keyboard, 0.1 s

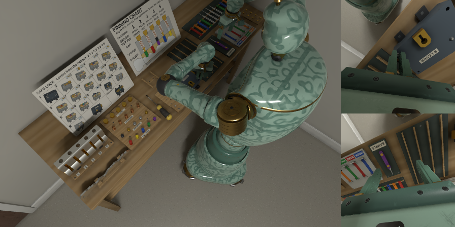R 338 902 960, 0 100 0, -75 0 -66, 83. L 202 1032 750, 0 100 -1, -99 0 16, 7. Base. Camera 1950, 4 89 45, 100 -4 0

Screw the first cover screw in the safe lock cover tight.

L> e13 x7
